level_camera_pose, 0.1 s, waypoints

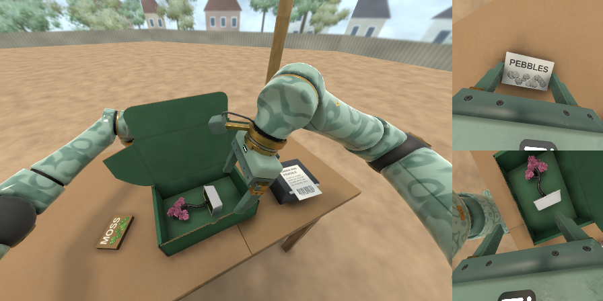R 17 285 197, -36 93 -8, -22 0 98, 98. L -297 432 449, 10 94 32, 96 -1 -29, 84. Base. Head -12 42. Camera 1173, 0 67 74, 100 0 0
R504571299464593492478500598098 L426608362510594532596499471084 B500500500 E500500

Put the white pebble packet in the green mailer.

R504571299465593491478501597098 L426608362511594532596499470081 E502500
